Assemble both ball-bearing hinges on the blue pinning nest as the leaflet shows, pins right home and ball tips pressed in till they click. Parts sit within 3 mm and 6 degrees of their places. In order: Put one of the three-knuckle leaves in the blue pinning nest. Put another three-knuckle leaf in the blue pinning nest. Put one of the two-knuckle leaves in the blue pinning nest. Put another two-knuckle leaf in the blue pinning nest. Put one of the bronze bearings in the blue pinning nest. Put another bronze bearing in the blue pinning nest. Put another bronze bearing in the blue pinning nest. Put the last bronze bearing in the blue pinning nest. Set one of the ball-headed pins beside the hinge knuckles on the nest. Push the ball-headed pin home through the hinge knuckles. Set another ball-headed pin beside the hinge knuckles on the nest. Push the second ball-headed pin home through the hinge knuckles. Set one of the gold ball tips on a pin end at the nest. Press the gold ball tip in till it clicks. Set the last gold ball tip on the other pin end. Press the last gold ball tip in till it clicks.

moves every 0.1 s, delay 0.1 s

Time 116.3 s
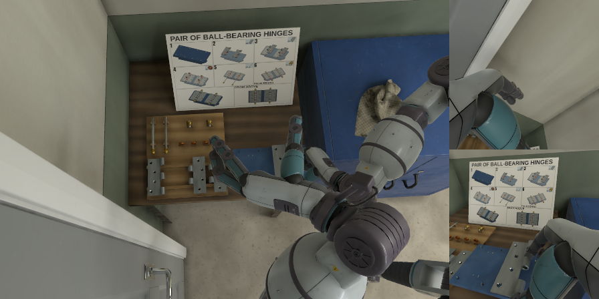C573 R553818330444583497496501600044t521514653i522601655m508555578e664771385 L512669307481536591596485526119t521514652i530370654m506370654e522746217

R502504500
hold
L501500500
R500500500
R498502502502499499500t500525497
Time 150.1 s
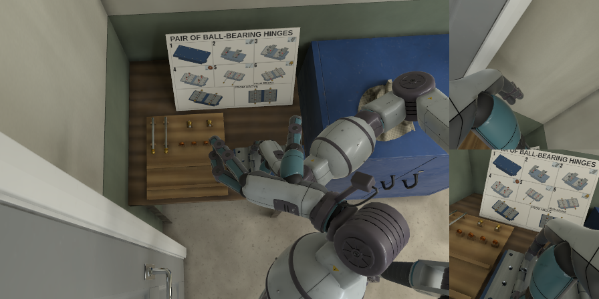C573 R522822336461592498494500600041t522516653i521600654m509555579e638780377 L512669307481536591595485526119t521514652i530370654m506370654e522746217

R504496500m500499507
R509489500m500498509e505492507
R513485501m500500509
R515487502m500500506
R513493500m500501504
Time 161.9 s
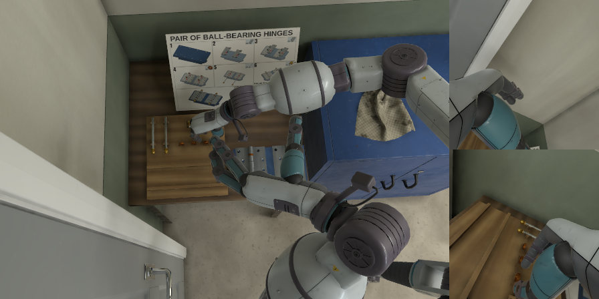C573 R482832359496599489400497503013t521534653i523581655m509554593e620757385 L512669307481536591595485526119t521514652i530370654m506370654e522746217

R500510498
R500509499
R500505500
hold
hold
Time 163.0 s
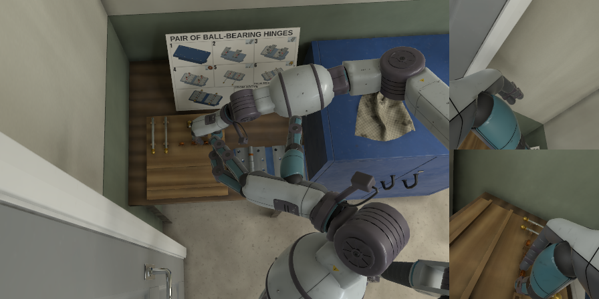C573 R482836358496599489400496503004t521541653i524575655m509554593e620759384 L512669307481536591595485526119t521514652i530370654m506370654e522746217

Rt501504498i501495498m500500496
hold
Rt501506499i501494499m500500496
Rt501507499i501494499m500500496
Ri501493498m500500496
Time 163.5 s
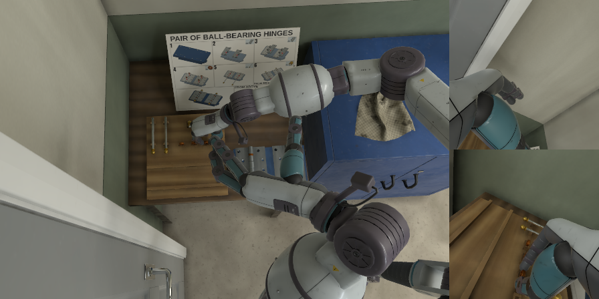C573 R482836358496599489400496503002t522541653i524574655m509554588e620759384 L512669307481536591595485526119t521514652i530370654m506370654e522746217

Rt500509498i501491497m500500496
Rm500500496
Rm500500496
R500499500
R500490500t501508498i501493498m500501497
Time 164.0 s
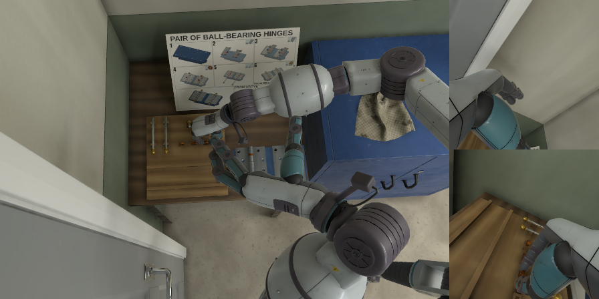C573 R482836358496599489400496503002t521542653i524573655m509554582e620759384 L512669307481536591595485526119t521514652i530370654m506370654e522746217

R501479499t502507498m500501497
R506469495i501494498
R514466489e513483511
R526469479t501506498e520483513
R536475471
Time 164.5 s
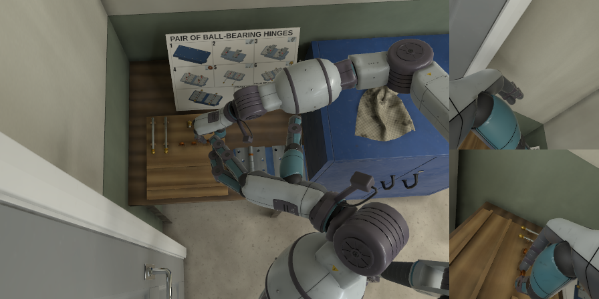C573 R485823355495599489400496503002t522542653i524574655m509555579e624754387 L512669307481536591595485526119t521514652i530370654m506370654e522746217

R543485465
R544489463i501494499
R544494462
R544499463499500498500
R541502466e520496505
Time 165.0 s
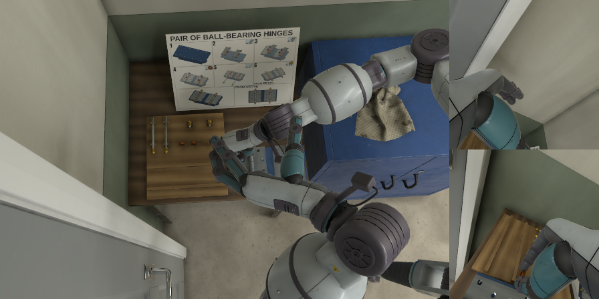C573 R508816337495599490400495503002t522542653i524574655m509555579e639750393 L512669307481536591596485526119t521514652i530370654m506370654e522746216

R535504470e516497503
R523510481e510502501
R511515491e504505499
R503512498
hold
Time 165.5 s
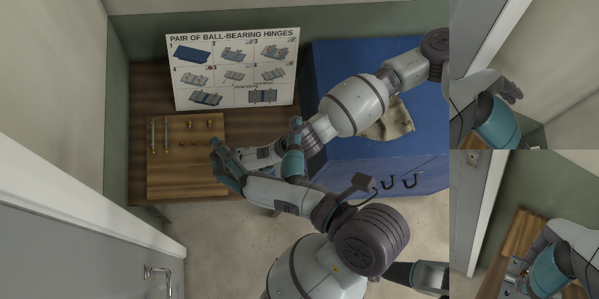C573 R521821327496599489400497503002t522542653i524574655m509555579e646750394 L512669307481537591595485526119t521514652i530370654m506370654e522746217

hold
R501501499
R501501500
R501504501
R501507502
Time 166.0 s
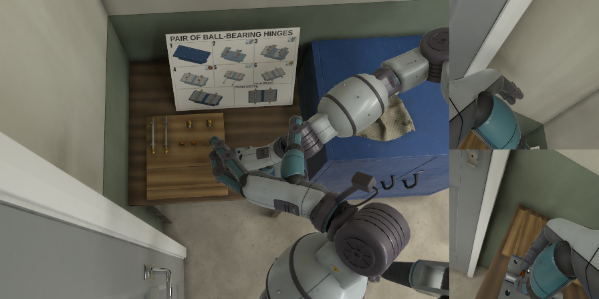C573 R521821327496599489400497503002t522542653i524574655m509555579e646751394 L512669307481536591595485526119t521514652i530370654m506370654e522746217

R501508501
R500507500
R500506499
R500505500
R500503500
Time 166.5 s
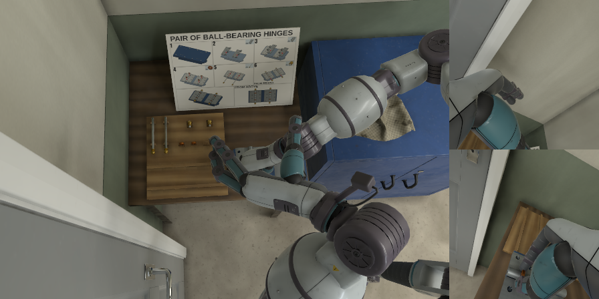C573 R521825327497599489400497503002t522542653i524574655m509555579e646752394 L512669307481536591595485526119t521514652i530370654m506370654e522746217

R500502500
hold
hold
Rt501504499i501495498m500500501
Rt500501500i500498500m500500501
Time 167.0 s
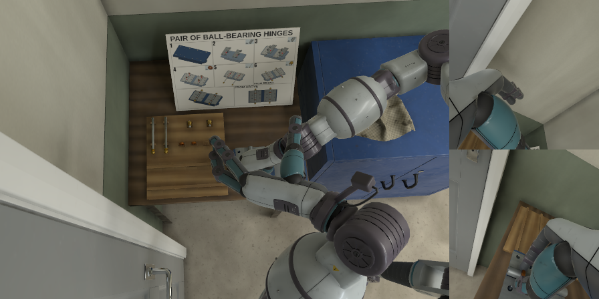C573 R521825327496599489400497503002t522542653i524574655m509555579e646752393 L512669307481536591595485526119t521514652i530370654m506370654e522746217

Rt500499500i500501500m500500499
Rm500500499
Rt500499500i500501500
Rt500499500i500501500
Rt500497500i499503500
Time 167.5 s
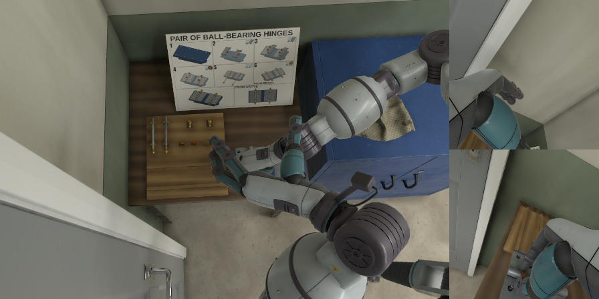C573 R521825327497599489400497503005t521540653i524576655m509555578e646752393 L512669307481536591595485526119t521514652i530370654m506370654e522746217

Rt500495500i499503500
hold
Rt500496500i500501500
hold
Rt501499500
hold
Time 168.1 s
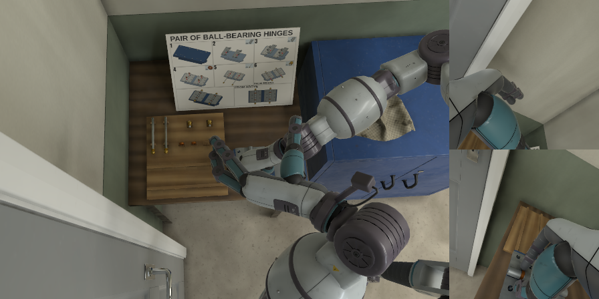C573 R521825327497599489400497503011t521535653i523579655m509555578e646752393 L512669307481536591595485526119t521514652i530370654m506370654e522746217

hold
R499491500
R496483502t500501500
R484483511i500501499m500499505
R471490520t500500501i500503500
R460497526t499499501m500499509
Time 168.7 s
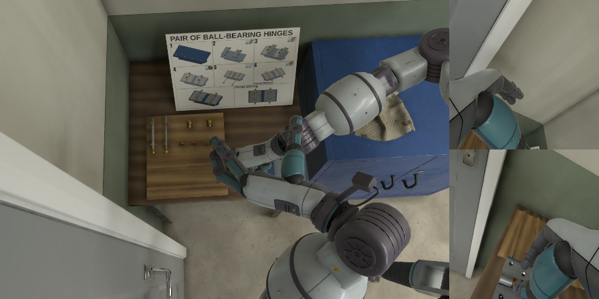C573 R519820329496599489400497503011t522536653i523579655m509555579e645751394 L512669307481536591595485526119t521514652i530370654m506370654e522746217

R455500529500499500500m500501506e472501495
R455502530m500500504e471501494
R455501530501500501500m500500503e471502492
R456502529501500501500m500500503e470504490
R456501530e468503489
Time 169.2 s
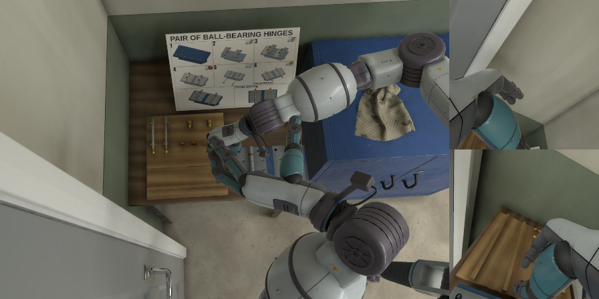C573 R496820343497599489400498502013t521534654i523581655m509554588e631752391 L512669307481537591595485526119t521514652i530370654m506370654e522746217

R456503530m500500503e467504488
R457505529501500501500e467504486
R465514523e472507486
R476521516
R490525508
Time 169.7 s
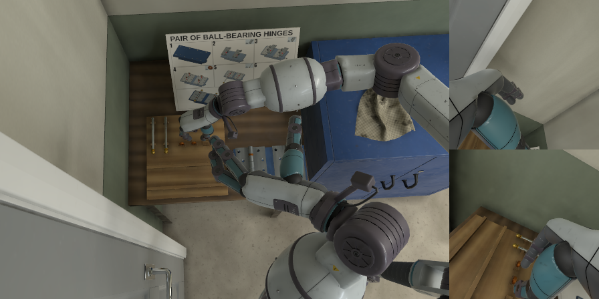C573 R473824358497599489400497501013t521535654i523581655m509554592e614753384 L512669307481536591595485526119t521514652i530370654m506370654e522745217

R497519503
R500510501
hold
hold
hold
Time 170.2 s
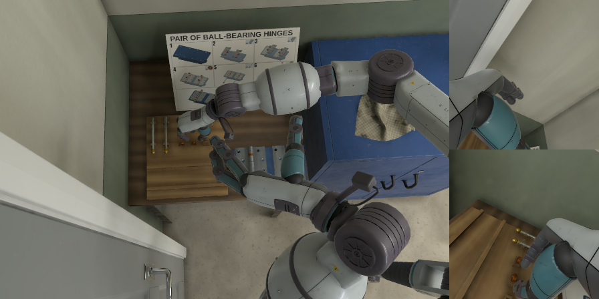C573 R471830360497599489400497502013t521534654i523581655m509554593e611757381 L512669307481536591595485526119t521514652i530370654m506370654e522746217

hold
hold
R501504497
R501507495
R501510494499499500500
R500510496
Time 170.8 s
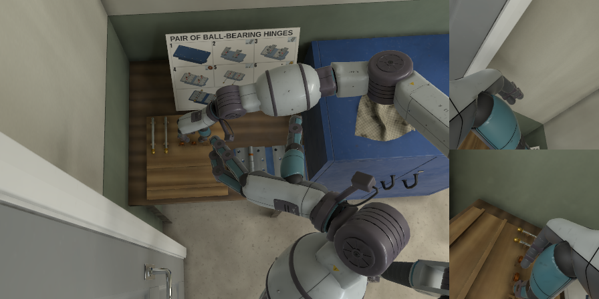C573 R471832359497599489400497502013t521534654i523581655m509554593e611758380 L512669307481536591595485526119t521514652i530370654m506370654e522746217

R500510498
R500508500
R500504501
Rt500499500
Rt500498500
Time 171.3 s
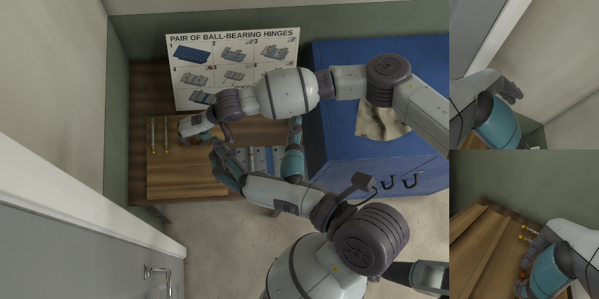C573 R471836357497599488400497501011t521536653i523581655m509554593e610760379 L512669307481536591595485526119t521514652i530370654m506370654e522746217

Rt500501500i500497500
Rt500504500i500494500
Ri500493499
Rt500504500i501493500
Rt500504500i500499499
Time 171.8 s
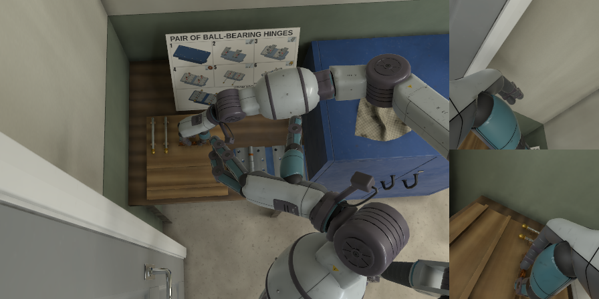C573 R471836357497599488400497501005t522540653i523577655m509554593e610760379 L512669307481537591595485526119t521514652i530370654m506370654e522746217

Rt500504500
Rt500501500i501495499
Rt500504498i501491498m500500498
Rm500500496
Rt500505498i501492498
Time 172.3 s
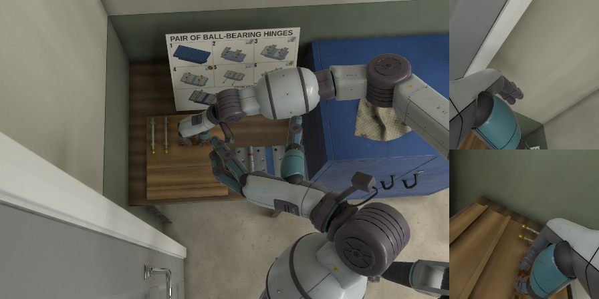C573 R471836357496599488400497501002t522542653i524574655m509554592e610760379 L512669307481536591595485526119t521514652i530370654m506370654e522746217

Rt500506498i501492498m500500496
Rt501507498m500500496
Rt501508498i501491497m500500496
R501499500
R501491500t501507499i501491498m500500496
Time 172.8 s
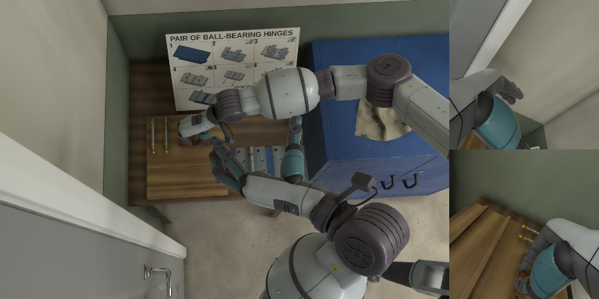C573 R471836357496599488400497501001t521542652i524574655m509554586e610760379 L512669307481536591595485526119t521514652i530370654m506370654e522746217

R501481500t501506499i501492498
R506471499m500500496
R515468497i501493498m500501497e516483514
R530473495t501504499i500496499e528483519
R543480494i501495499m500501500e539485521
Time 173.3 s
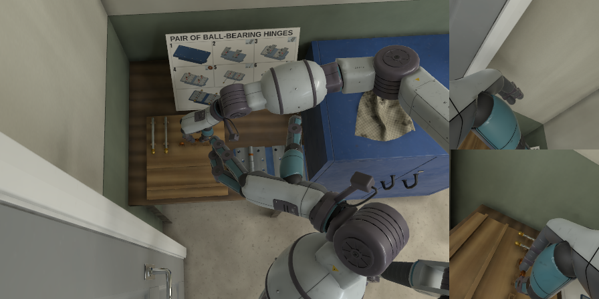C573 R474826357496599489400496501002t521541653i524573655m509555580e614755383 L512669307481536591595485526119t521514652i530370654m506370654e522746217

R552487493t502506498e545488520
R553488492t501507498i501493498e546486518
R553490492499500499500e545484516
R554494491m500500499e545483514
R554497491e545482512
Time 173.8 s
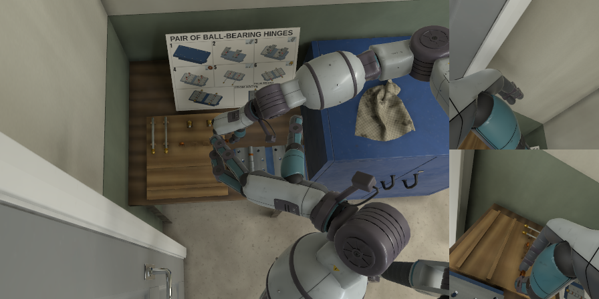C573 R499817354496599490400496501002t522542653i524573655m509556580e637748393 L512669307481536591596485526119t521514652i530370654m506370654e522746217

R554498492499500499500
R555500492
R555501492
R555501492
R553501492
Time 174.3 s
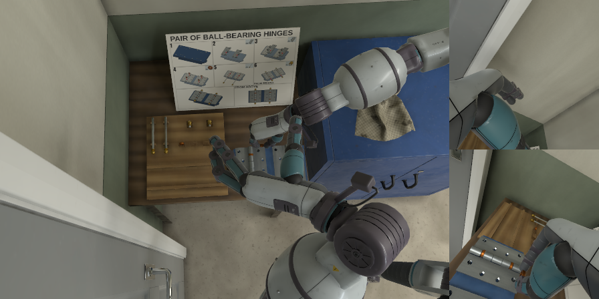C573 R528816350496599490400496502002t522542653i524573655m509556579e660737399 L512669307481536591596485526119t521514652i530370654m506370654e522746216

R548502492
R540505494
R525510496
R511514499t501505499i501494498
R503511499t501503500i501496499m500499502
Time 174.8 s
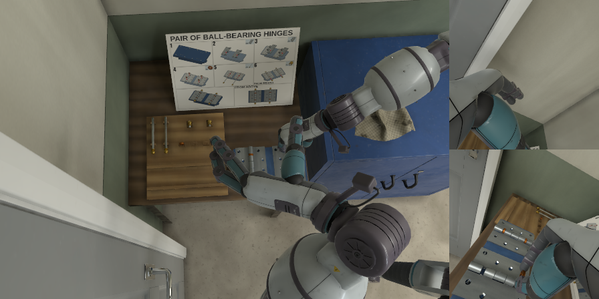C573 R551819347496599489400496502002t522542653i524573655m509556579e677726399 L512669307481536591596485526119t521514652i530370654m506370654e522746216

R500504500500500499500m500499504
Rt501505499
Ri500496499m500500503
R501501500
R500503501
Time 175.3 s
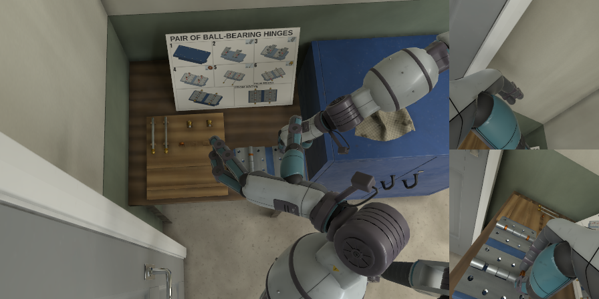C573 R551821347497599489400497502002t522541653i524574655m509555584e676727399 L512669307481536591595485526119t521514652i530370654m506370654e522746216

R499505502
R499506501
R500507501
R501506500
R501505500
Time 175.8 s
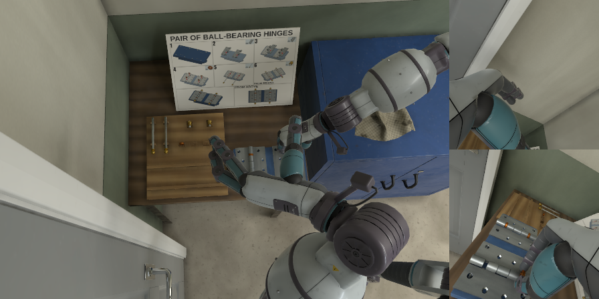C573 R551824347497599489400497502002t522541653i524574655m509555584e676728399 L512669307481537591595485526119t521514652i530370654m506370654e522746216

R500503500
R500502500
hold
hold
Rt500503499i500497499m500500501
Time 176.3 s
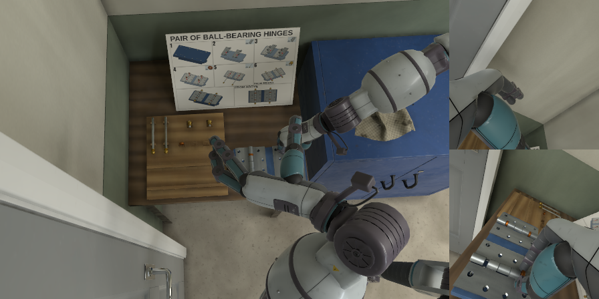C573 R551825347497599489400497502002t522541653i524574655m509555584e676729399 L512669307481536591595485526119t521514652i530370654m506370654e522746216

Rt500501500i500499500
Rt500499500i500501500m500500499
Rm500500499
Rt500499500i500501500
Rt500499500i500501500
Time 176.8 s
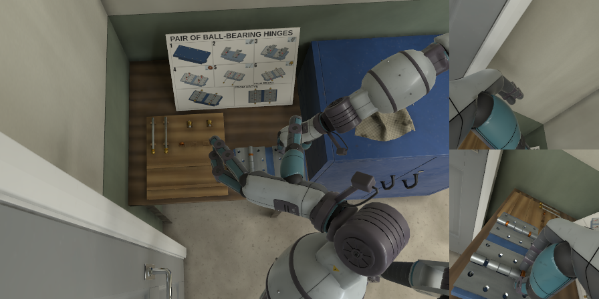C573 R551825347497599489400497502005t522540653i524575655m509555584e676729399 L512669307481536591595485526119t521514652i530370654m506370654e522746216

Rt500497500i499503500
Rt500495500i499505500m500500503
Rt500497500m500501504
Rm499501504
Rm499500503
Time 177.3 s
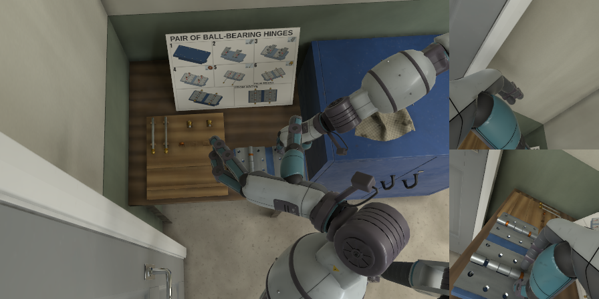C573 R551825347497599489400497502011t522536653i523580656m509555587e676729399 L512669307481536591595485526119t521514652i530370654m506370654e522746216

Ri500500499m500500503
Rm500500503
hold
Rm500500502
hold
Rm500499502
R500498500
R498490501
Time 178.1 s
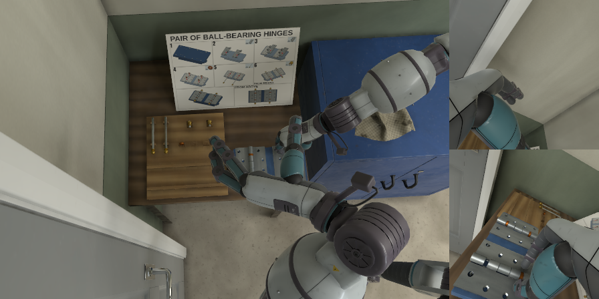C573 R551825347497599489400497502011t522536653i523580655m509555593e676729399 L512669307481536591595485526119t521514652i530370654m506370654e522746216

R494483502t500498500i500502500
R477485504
R459493506i500501500e470519500
R447499507e460526499
R442501508e457527497
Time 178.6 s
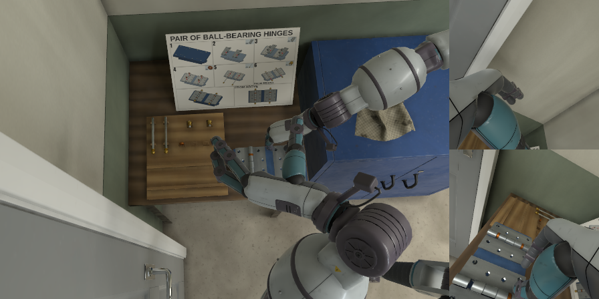C573 R539819349497599489400497502014t521534653i523582655m509554593e670732399 L512669307481536591595485526119t521514652i530370654m506370654e522746216

R442501508e456525495
R443500508501500501500
R443501508
R443501508
R443502508501500501500
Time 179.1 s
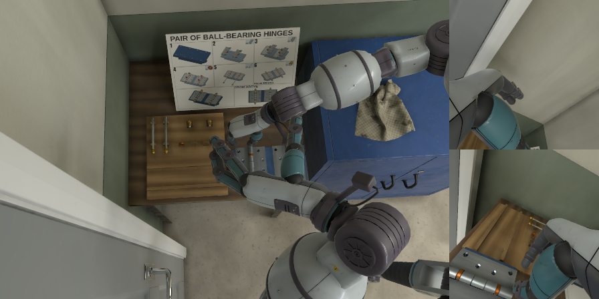C573 R512820352497599489400498501014t521534653i523582655m509554593e647744396 L512669307481537591595485526119t521514652i530370654m506370654e522746217

R442502509
R442502509e450511483
R443501509501500501500e450508481
R443501508e450507478
R445504508e451507476
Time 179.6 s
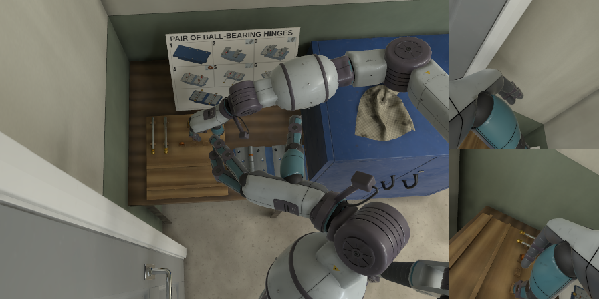C573 R482820356498599488400498500014t521534653i523582655m509554593e621752387 L512669307481537591595485526119t521514652i530370654m506370654e522746217

R453512507
R465521506
R482524504
R494521503
R501513502
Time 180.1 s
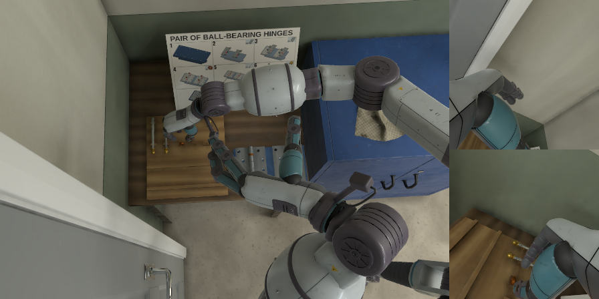C573 R461828359498599488400498500014t521534653i523582655m509554593e601756375 L511669307481537591595485526119t521514652i530370654m506370654e522746217

R501505500501500501500
hold
hold
hold
hold
